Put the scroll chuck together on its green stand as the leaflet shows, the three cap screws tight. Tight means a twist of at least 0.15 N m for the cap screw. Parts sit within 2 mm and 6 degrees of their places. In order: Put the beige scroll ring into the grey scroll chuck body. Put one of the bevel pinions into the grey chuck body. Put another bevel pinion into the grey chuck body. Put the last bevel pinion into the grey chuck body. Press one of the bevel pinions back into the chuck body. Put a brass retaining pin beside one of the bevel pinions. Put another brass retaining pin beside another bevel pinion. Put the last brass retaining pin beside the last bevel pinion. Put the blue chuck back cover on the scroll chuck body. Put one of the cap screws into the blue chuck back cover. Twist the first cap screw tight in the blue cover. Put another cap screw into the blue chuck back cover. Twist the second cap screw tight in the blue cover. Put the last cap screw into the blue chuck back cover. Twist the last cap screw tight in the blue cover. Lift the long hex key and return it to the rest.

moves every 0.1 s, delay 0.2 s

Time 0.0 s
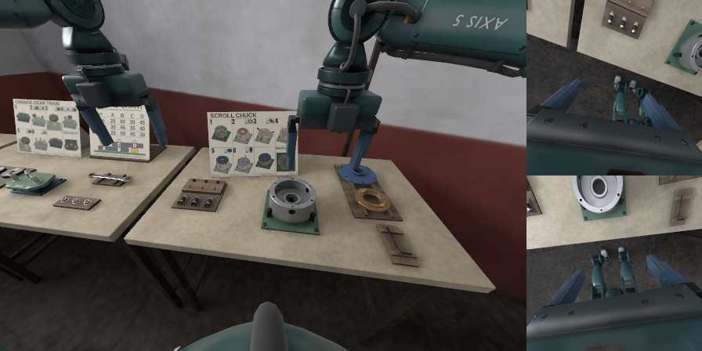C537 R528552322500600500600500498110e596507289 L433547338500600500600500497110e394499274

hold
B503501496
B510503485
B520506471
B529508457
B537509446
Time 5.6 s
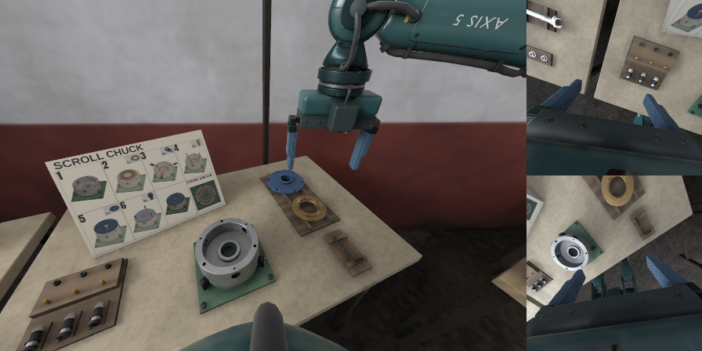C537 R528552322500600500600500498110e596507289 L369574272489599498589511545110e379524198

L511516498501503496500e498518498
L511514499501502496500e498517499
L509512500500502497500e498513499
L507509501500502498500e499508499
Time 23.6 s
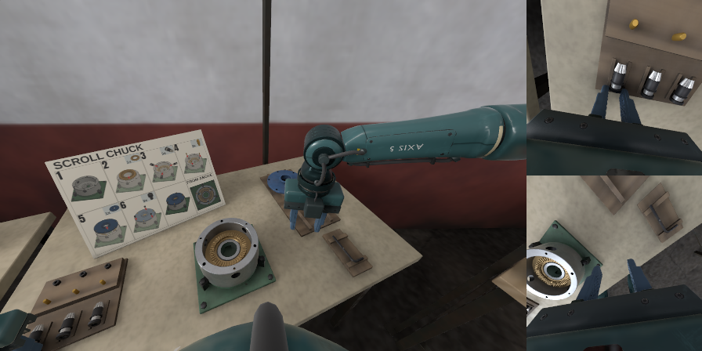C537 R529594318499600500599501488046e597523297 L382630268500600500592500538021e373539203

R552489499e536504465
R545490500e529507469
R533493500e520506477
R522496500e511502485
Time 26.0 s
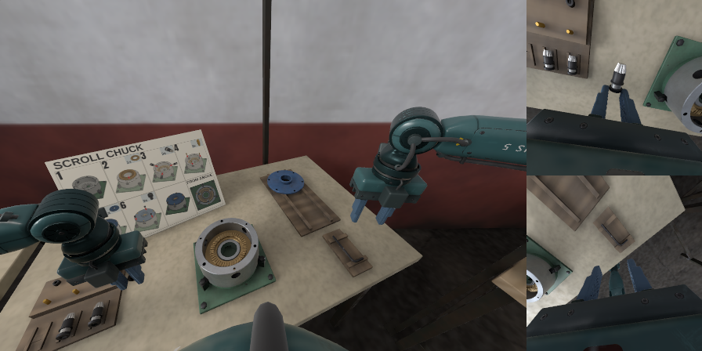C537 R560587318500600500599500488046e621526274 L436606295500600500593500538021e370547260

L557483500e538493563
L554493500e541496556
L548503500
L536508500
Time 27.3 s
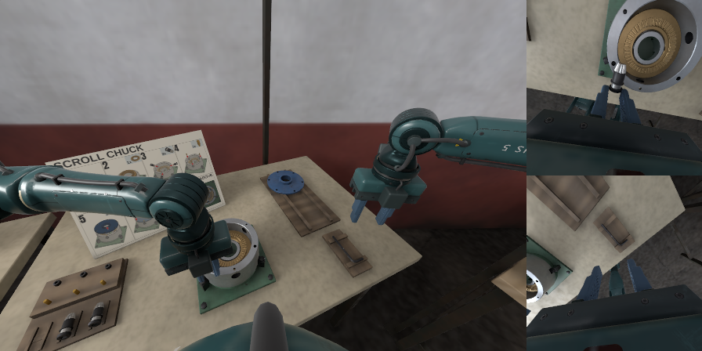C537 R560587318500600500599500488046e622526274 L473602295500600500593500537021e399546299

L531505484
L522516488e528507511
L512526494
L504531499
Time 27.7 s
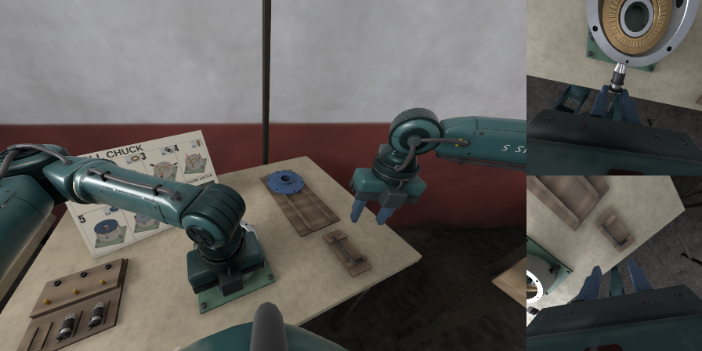C537 R560587318500600500599500488046e621526274 L487602288499600501593501538021e415546308

L498524504
L495512510501500499500
L495504513
L494501514
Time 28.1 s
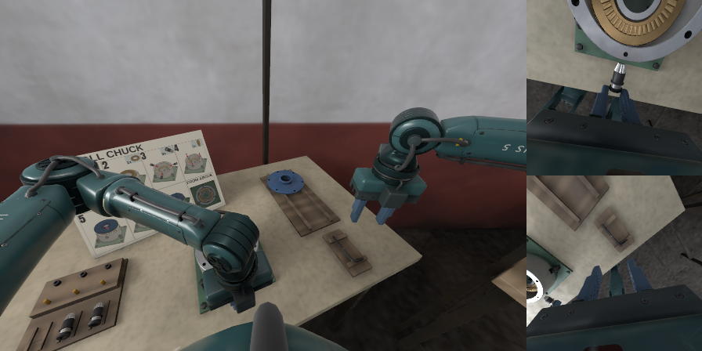C537 R560587318500600500599500488046e621526274 L490613287500600500593500537021e418552309

L494499514
L495499514
L495499513
L495500511
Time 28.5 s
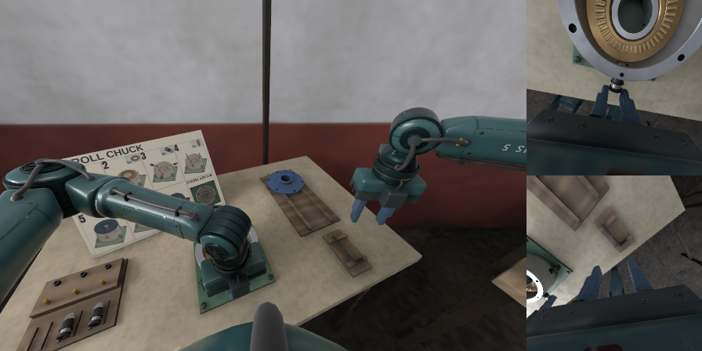C537 R560587318500600500599500488046e621526274 L487614294500600501593499538021e413552307

L497500506
L499500502
hold
hold
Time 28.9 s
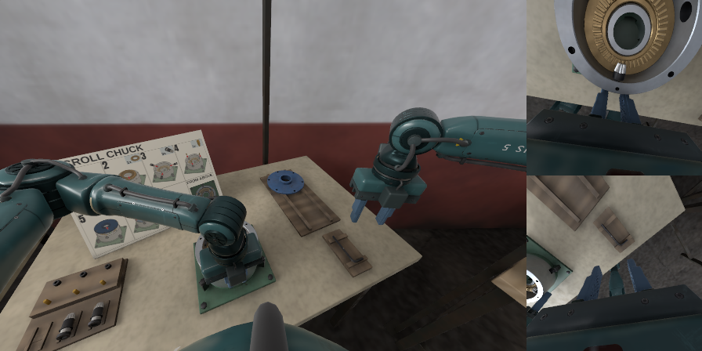C537 R560587318500600500599500488046e621526274 L485614297501600501593499538021e411552306

L500500500500499501510
L500500500500499501506
L500500501500500500500
hold
L500500500
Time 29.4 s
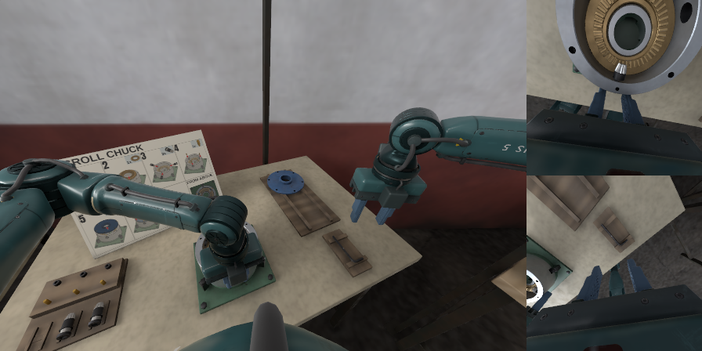C537 R560587318500600500599500488046e621526274 L485614297500600501592500538027e412552306

L501500497
L502500494500500500486
L502500494
hold
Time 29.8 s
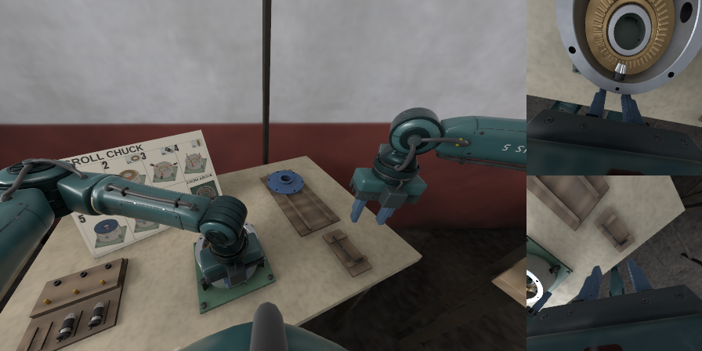C537 R560587318500600500599500488046e621526274 L485614297500600501592500538027e412552306

hold
L498501500
L497500503
L496500505
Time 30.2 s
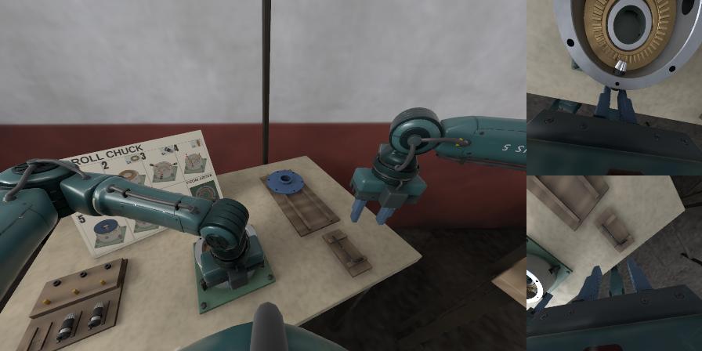C537 R560587318500600500599500488046e621526274 L486614296500600501593499538014e412552306

L496501505
hold
L496500504
hold
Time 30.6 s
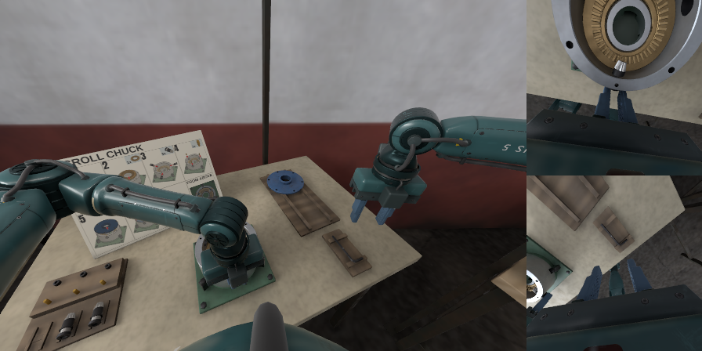C537 R560587318500600500599500488046e621526274 L486614297501600500593499538014e412552306

L496500503
L497498500
L499494496
L498484495e502487502
L494477497
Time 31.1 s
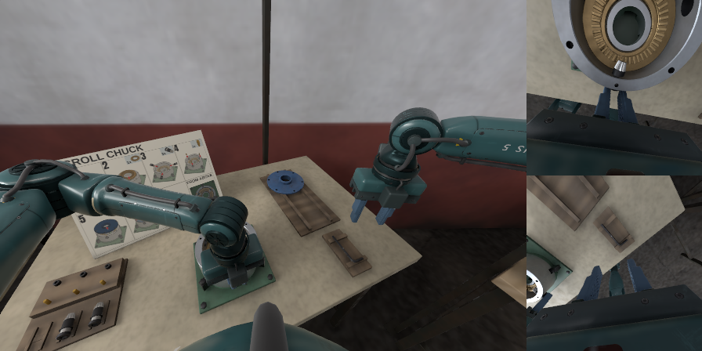C537 R560587318500600500599500488046e621526274 L486614296501600500593499538014e412552306

L485478500
L473484501
L459489501
L448494502500500500506
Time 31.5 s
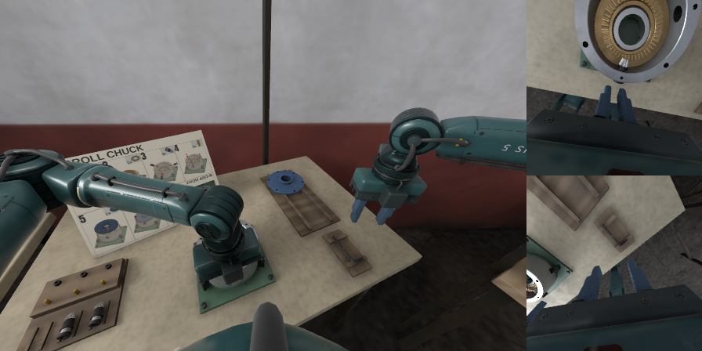C537 R560587318500600500599500488046e621526274 L483606295500600501592500538013e409547305

L443504501
L443513501500500501511
L443517500
L443518499499499500505
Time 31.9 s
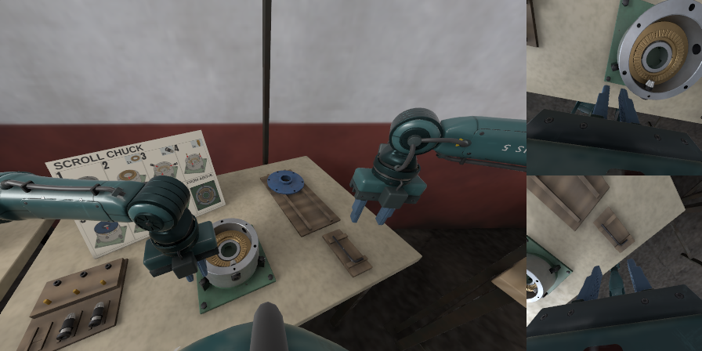C537 R560587318500600500599500488046e621526274 L462604296501600501592499538019e387546289

L443518495
L443517490500500501505
L445516484
L446515478500500501504
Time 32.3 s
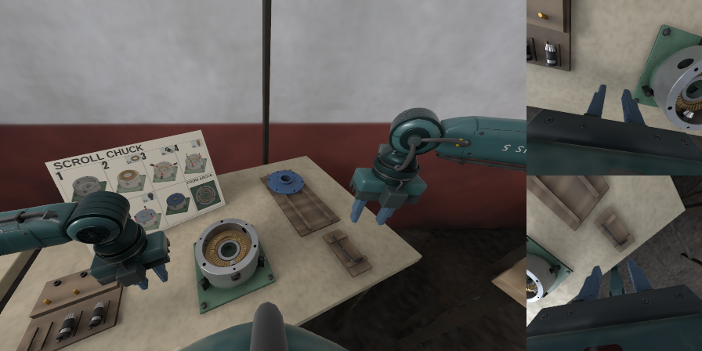C537 R560587318500600500599500488046e622526274 L434613294501600500592499539033e368547254

L448514473e498493429
L450513471e505493433
L456511472e510493443
L461510476500500500504e512492456
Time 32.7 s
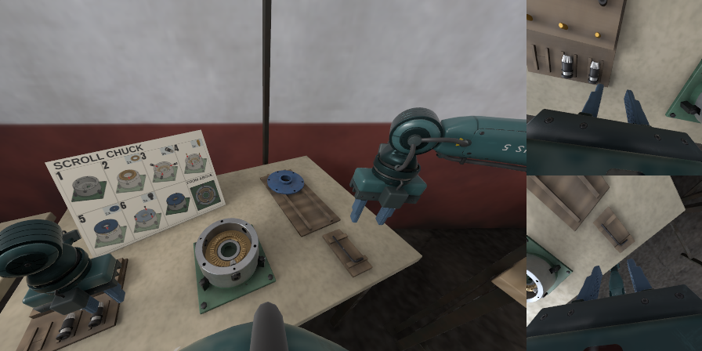C537 R560587318500600500599500488046e621526274 L413618286500600500592500539038e366544230

L471508482e510495470
L481505488e507497482
L491502494e503496492
Le501499499
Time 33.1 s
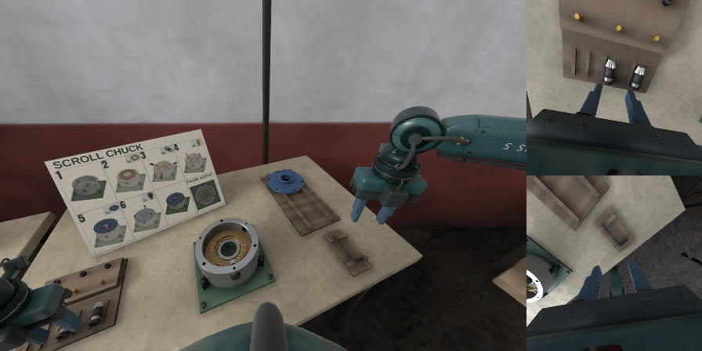C537 R560587318500600500599500488046e621526274 L397622275500600500592499539042e371541209

hold
hold
L501507500500499500492
L501514500499500500490
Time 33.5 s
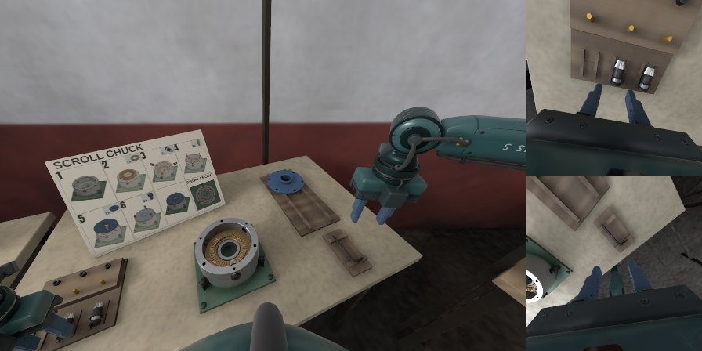C537 R560587318500600500599500488046e621526274 L394623273500600500592500539042e372541207

L501515500
L500513500
L500508500
hold
